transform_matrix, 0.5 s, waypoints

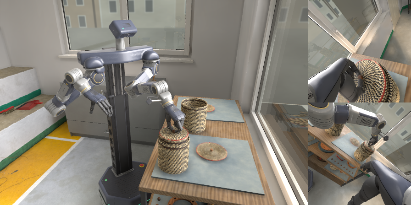R 360 -279 261, 2 3 -100, 71 70 3, 96, tips 15 -12 123, 21 106 124, 4 106 125, -13 107 122, -28 104 102. L 672 -13 206, 7 0 -100, -98 -18 -7, 2, tips 19 -34 107, 18 -57 109, 7 -45 63, -10 -43 56, -22 -42 51. Base. Camera 1390 -577 752, -78 48 -39, 53 85 -1
right matrix: -0.705 0.709 0.020 0.360 0.709 0.704 0.026 -0.279 0.004 0.033 -0.999 0.261; gripper: 0.096; thumb: 0.015 -0.012 0.123; index: 0.021 0.106 0.124; middle: 0.004 0.106 0.125; ring: -0.013 0.107 0.122; little: -0.028 0.104 0.102
left matrix: 0.183 -0.981 0.070 0.672 -0.983 -0.183 0.002 -0.013 0.011 -0.069 -0.998 0.206; gripper: 0.002; thumb: 0.019 -0.034 0.107; index: 0.018 -0.057 0.109; middle: 0.007 -0.045 0.063; ring: -0.010 -0.043 0.056; little: -0.022 -0.042 0.051
base: 0.000 0.000 0.000

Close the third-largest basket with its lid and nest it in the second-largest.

right matrix: -0.705 0.709 0.021 0.361 0.709 0.705 0.026 -0.279 0.004 0.033 -0.999 0.262
left matrix: 0.183 -0.981 0.071 0.672 -0.983 -0.183 0.001 -0.013 0.012 -0.070 -0.997 0.174; gripper: 0.000; thumb: 0.020 -0.049 0.097; index: 0.022 -0.042 0.099; middle: 0.007 -0.044 0.063; little: -0.021 -0.041 0.052
